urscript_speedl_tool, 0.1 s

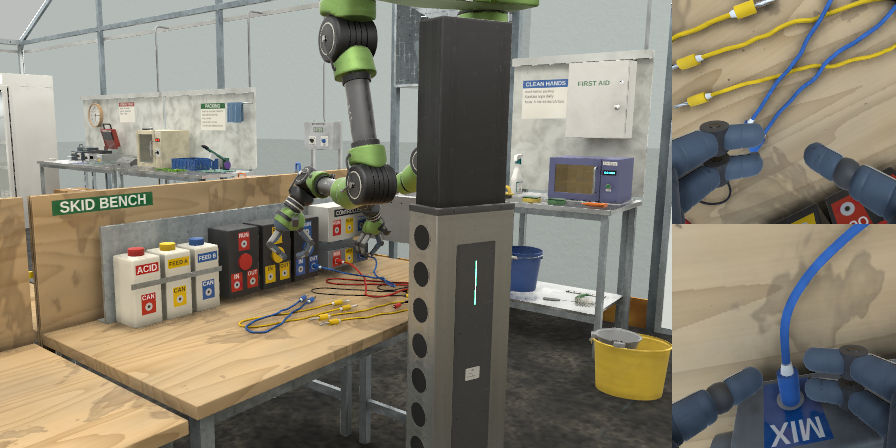R 119 494 2332, -17 98 1, -67 -11 -73, 28, tips 0 -23 129, 12 21 130, -12 21 130. L -129 398 1828, 5 99 -10, -98 3 -20, 27, tips 0 22 130, 12 -21 131, -12 -21 131. Base. Camera 546, 0 16 99, 100 0 0

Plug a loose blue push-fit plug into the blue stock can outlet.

speedl(in_tool([0.142, 0.010, -0.178, 0.02, 0.12, 0.10]), a=5) # right
rq_move(200) # right
set_thumb([0.000, 0.000, 0.000]) # right
set_index([0.000, 0.000, 0.000]) # right
set_middle([0.000, 0.000, 0.000]) # right
speedl(in_tool([-0.107, -0.037, 0.121, 0.06, -0.46, 0.97]), a=5) # left
rq_move(200) # left
set_thumb([0.000, 0.000, 0.000]) # left
set_index([0.000, 0.000, 0.000]) # left
set_middle([0.000, 0.000, 0.000]) # left
set_base([0.000, 0.000, 0.00])
